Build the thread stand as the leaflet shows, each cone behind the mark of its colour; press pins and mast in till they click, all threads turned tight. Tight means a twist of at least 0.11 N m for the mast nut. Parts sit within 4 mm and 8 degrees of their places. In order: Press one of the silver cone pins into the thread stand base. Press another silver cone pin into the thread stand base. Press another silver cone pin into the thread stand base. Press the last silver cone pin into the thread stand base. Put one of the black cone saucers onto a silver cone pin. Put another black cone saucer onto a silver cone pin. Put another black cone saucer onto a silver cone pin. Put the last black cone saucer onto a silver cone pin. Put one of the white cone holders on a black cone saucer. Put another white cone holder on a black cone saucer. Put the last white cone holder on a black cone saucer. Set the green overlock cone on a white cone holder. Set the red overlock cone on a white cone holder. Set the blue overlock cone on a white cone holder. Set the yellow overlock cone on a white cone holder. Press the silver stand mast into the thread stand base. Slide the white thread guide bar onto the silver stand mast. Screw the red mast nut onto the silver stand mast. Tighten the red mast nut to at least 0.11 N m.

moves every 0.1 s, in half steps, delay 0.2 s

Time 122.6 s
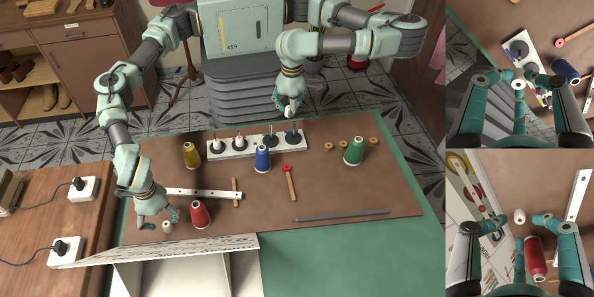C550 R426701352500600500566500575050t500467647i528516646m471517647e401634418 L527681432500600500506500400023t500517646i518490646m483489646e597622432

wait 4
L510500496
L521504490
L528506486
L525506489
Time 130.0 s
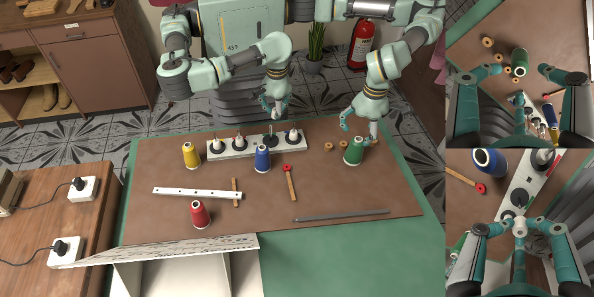C550 R516680431500600500494500600023t500481646i518510646m484510646e449624410 L577684406499600500506500400069t500543647i537479646m463478647e624623459

hold
hold
R494498500 L496496501
R493500499
hold
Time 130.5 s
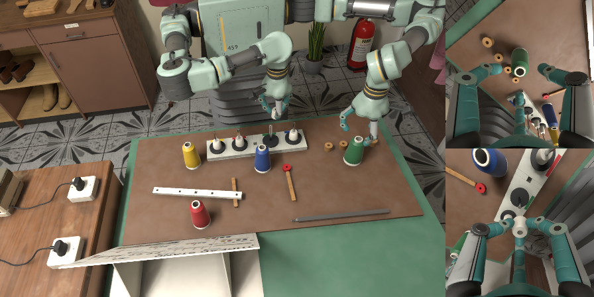C550 R516680431500600500494500600023t500481646i517510646m483509646e449624410 L577684406499600500506500400069t500543647i537479646m463478647e624623459

hold
L497496503
hold
hold
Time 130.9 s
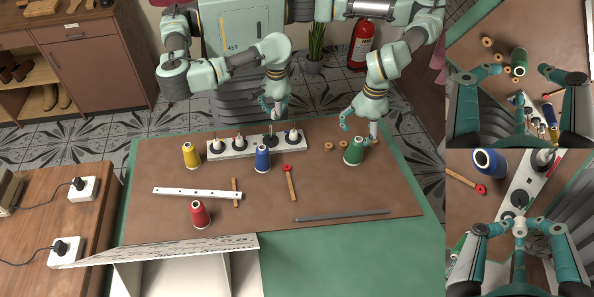C550 R516681431500600500494500600023t500481646i517510646m483509646e449624410 L577684406499600500506500400069t500543647i537479646m463478647e624623459

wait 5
R489500497
R479502490
R472506486
R474506486
R483512492t500509496i491493496
R493518499
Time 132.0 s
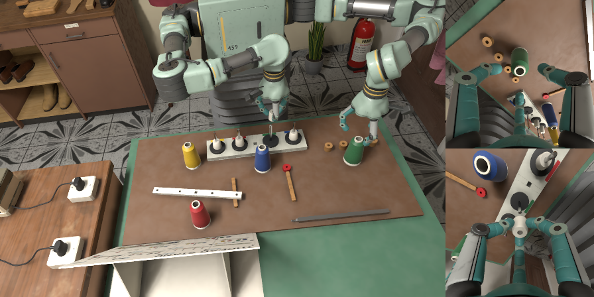C550 R513681429500600500494500600023t500481646i517510646m483509646e446624410 L577684406499600500506500400069t500543647i537479646m463478647e624623459

R497524503
R499524504
R497524503
R497522503
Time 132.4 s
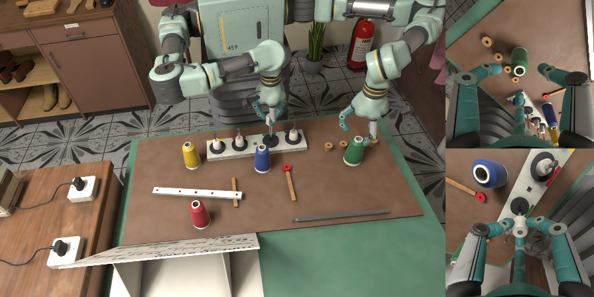C550 R512684428500600500494500600023t500481646i518510646m483509646e444626410 L577684406499600500506500400069t500543647i537479646m463478647e624623459

R497514500
R499506501
hold
hold
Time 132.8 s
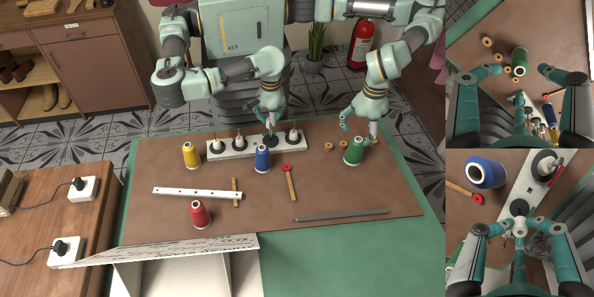C550 R512689428500600500494500600023t500481646i518510646m483509646e444629409 L577684406499600500506500400069t500543647i537479646m463478647e624623459

hold
R497518503t500511495i488492494m511493495 L497520503t500495500i496502500m504503500
R497540503i487492493 L497544503501500499500
R496556501m512493494 L497570503t500495500i496502500m504503500
R497558500 L499576501t500497499i496503499m504502499
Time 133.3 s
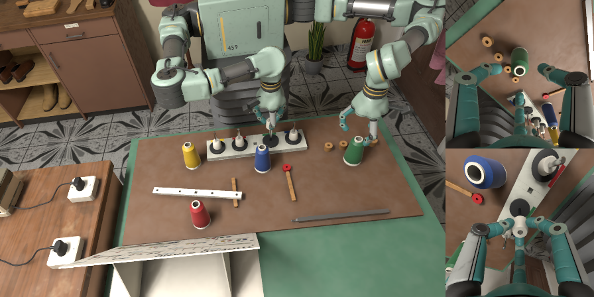C550 R512689428500600500494500600023t500481646i518510646m483509646e444629409 L577684406499600499506499400068t500542647i536479646m464479647e624623459

R497552500 L499570501t500499500i499501500m501501500
R499548501 L497554503t500496499i496502499m504502499
R497540503 L497532503t500498501i498501501m502501501
R497534503t500508497i491494496m509495496 Lt500496501i497502501m504502501
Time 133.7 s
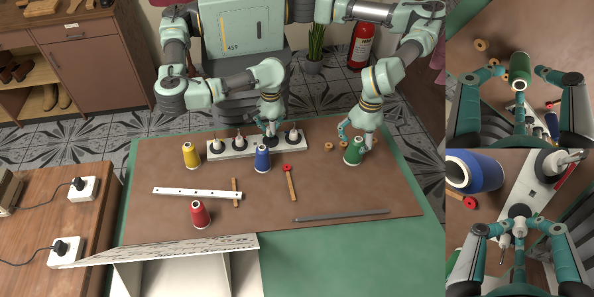C550 R512699428500600501494499600023t500481646i517510646m483509646e444636409 L577697406500600501506501400057t500537646i532482646m468482646e624630458

R497520503t500503499i497498499m503498499 Lt500496501i497502501m503502501
R499506501t500499500i501500500m499500500 Lt500495500i496503500m505503500
R499482501t500498500i502501500m498501500e500500500 Lt500494500i495503500m505503500
R499458501t500497500i503501500m497502500e499484499 Lt500494500i495503500m505503500
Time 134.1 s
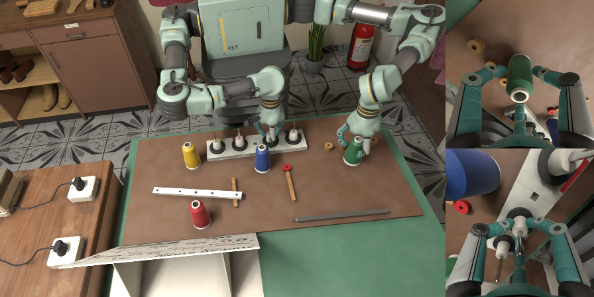C550 R512706428500600501494499600023t500481646i518510646m483510646e444641410 L577701406500600500506500400050t500532647i529483647m471484647e624632457

R499426501t500496500i503502500m497502500e500456497 Lt500499500i499500500m502501500
R497402500t500492500i506504500m493504500e497436497 Lt500495498i494503498m507504497
R493398496500502500500t500493500 Lt500491496i489507495m512507495
R486408486500506500500t500497500i502501500m497502500 L499494501t500488495i485509493m515509493
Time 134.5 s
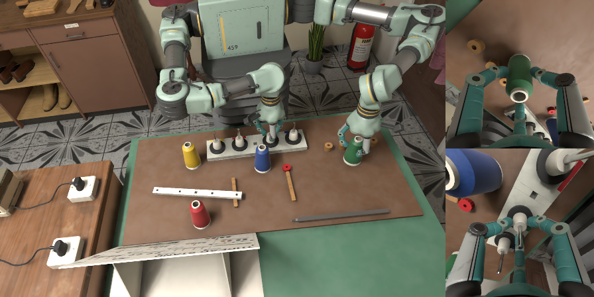C550 R512701428500600500494500600030t500477647i521511647m480511647e444638410 L577701406500600500506500400043t500529648i526485647m474485648e624632458

R466438463500514500500t500491500i507504500m492505500 L497476503i486508494
R446460441500522500500t500486500i512507500m488507500 L490450504m514508494
R427478417500530500500 L470416510
R417486404500534500500 L448398516
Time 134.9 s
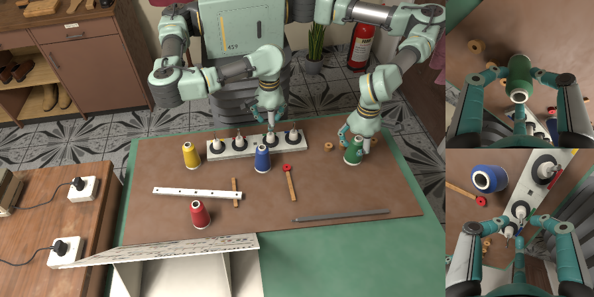C550 R510685426500600500497500600044t500470647i526515647m474515647e441627409 L577701406500600500506500400040t500527646i525486646m476486647e624632458

R410492397500536500500i503502500 L424394526
R410496397500536500500 L405402533
R410498397499536501500 L391418539
R410498397499536501500 L383428542
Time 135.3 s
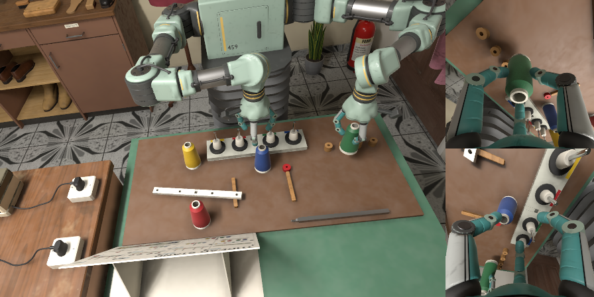C550 R497683410500600501515499599069t500457647i536521647m464521647e426625410 L570686408500600500506500400040t500527646i525486646m476486647e622625456

R410498397497538500500 L379438543
R410498397497538500500 L377444545
R410500397497536500500 L373454546500498500500
R412500396499536501500 L370460546
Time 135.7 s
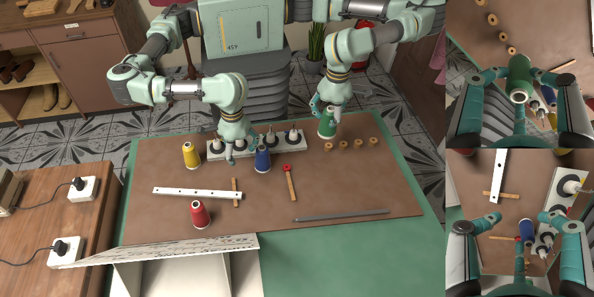C550 R482682392500600501536499593069t500457647i537521647m463521647e414625413 L551673415500600500506500400040t500527646i525486646m476486647e614618447

R412502396499536501500 L370468546
R413502397499536501500 L370474546e389480433
R419502406497528500500 L374486545
R427500417497518500500 L383498542
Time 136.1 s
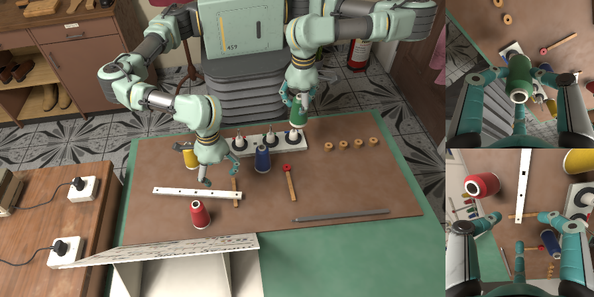C550 R467683374500600500555500583069t500457647i537521647m463521647e409625415 L530666422501600500507500400040t500527646i525486646m476486647e598613434

R444500440 L414508533
R463498461 L448516522
R486498483 L477514511
hold
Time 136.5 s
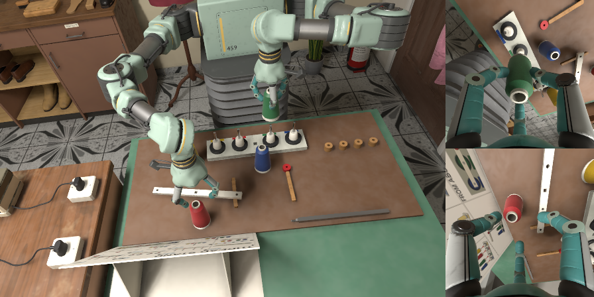C550 R454684359500600500566500575069t500457647i537521647m463521647e409625415 L510665429501600500507500400040t500527646i525486646m476486647e579612425

R506496503500500500500
hold
hold
hold
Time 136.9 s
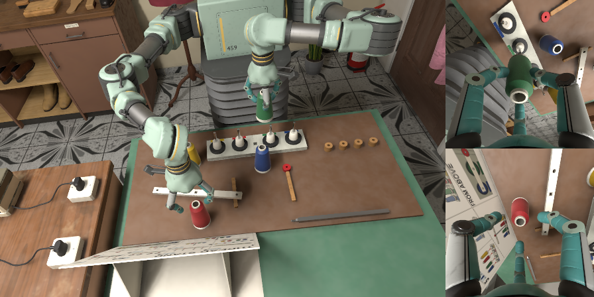C550 R452684357500600499566500575069t500457647i537521647m463521647e410625414 L507668430500600500507500400040t500527646i525486646m476486647e576613423

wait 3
R504498504 L504498501
hold
hold
R501496504 L503498503
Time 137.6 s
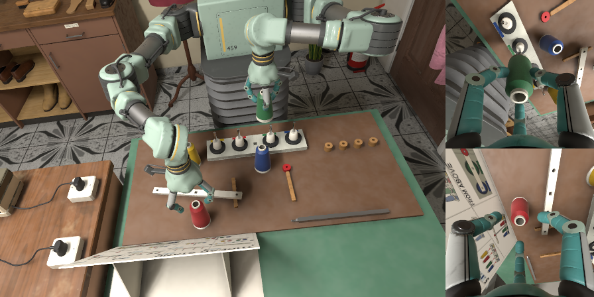C550 R452684357500600500566500575069t500457647i537521647m463521647e410625414 L507668430500600500507500400040t500527646i525486646m476486647e576613423

R501496504
hold
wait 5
R503520503t500503500i498499500m502499500 L518504496
R504542501t500505500i496497500m504498500 L531510488
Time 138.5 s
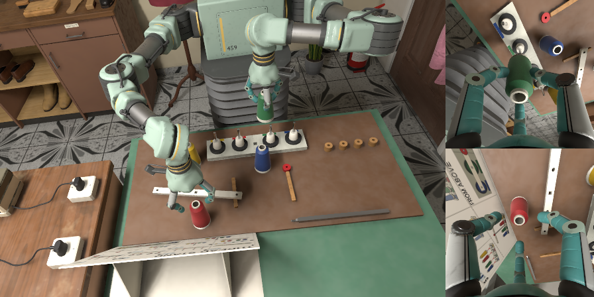C550 R452684357500600500566500575069t500457647i537521647m463521647e410625414 L507668430500600500507500400040t500527646i525486646m476486647e576613424

R506568500t500505500i496497500 L531518488
R504576499t500503499i496498499m504498499 L518522496
R501570501t500507498i491495498m509495498 L506526500
R500556503499500501500t500502500i498499500m502499500 L500528503
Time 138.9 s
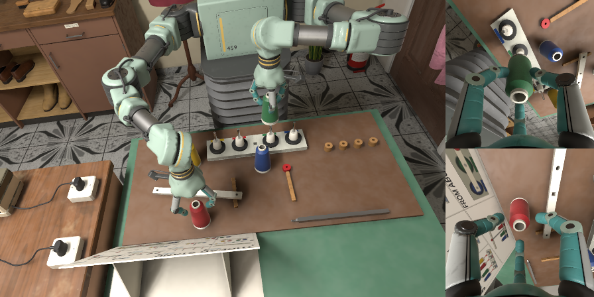C550 R453691356500600500566500575061t500462647i533519647m466520647e411628414 L511670428500600500507500400040t500527646i525486646m476486647e580615425

R499532504t500505499i495497499m505497499 L500534503
Rt500503501i497499501m502498501 L500542503
R500502503500500500500i497498501m503498501 L501556504
Rt500503501i497499501m502499501 L501568501
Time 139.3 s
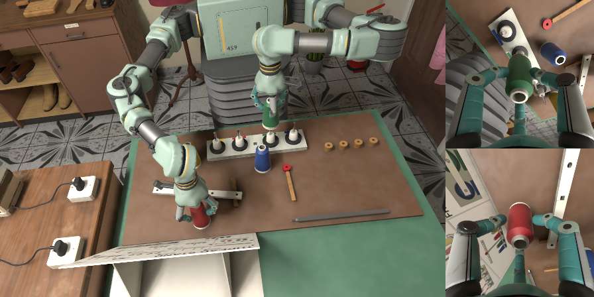C550 R453701356500600500566500575049t500467646i528516646m472516646e411635414 L511675428500600500507500400040t500527646i525486646m476486647e581618424

Rt500504500i496498500m504498500 L500574503
Rt500505500i500499500m504498500 L501572501
Rt500501500i498499500m501499500 L500558503
Rt500504499i493496498m506496498 L500542503t500492498i489506496m511506496
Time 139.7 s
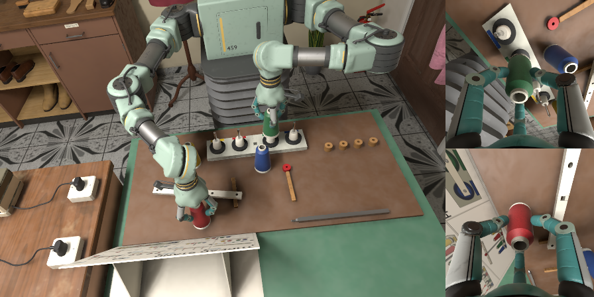C550 R453701356500600500566500575043t500471647i526515647m474515647e411635414 L511687428500600500507500400040t500527646i525486646m476486647e581626423

Rt500508497i487493495m512493495 L500522503t500497499i496502499m504502499
R501494504t500511496i485491494m514492494 L500504503t500501500i501500500m499500500
R503476508500496500500 L501480501t500502500i502499500m498499500
R507454518500490500500 L501456499t500503500i503498500m497498500
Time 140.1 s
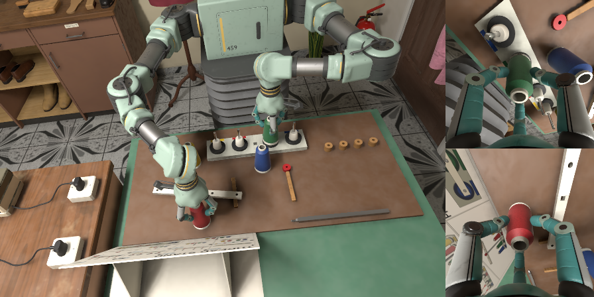C550 R453701356500600500566500575041t500472646i525514647m475514646e411635414 L511695428500600500507500400042t500528647i526485647m475486647e581632423

R520432542500480500500 L504436487t500504500i503498500m497498500
R534422570500472500500 L507430470t500509500i506496500m493496500
R547424597500466500500 L512438439
R553432611500462500500 L519452412t500502500i502499500m498499500
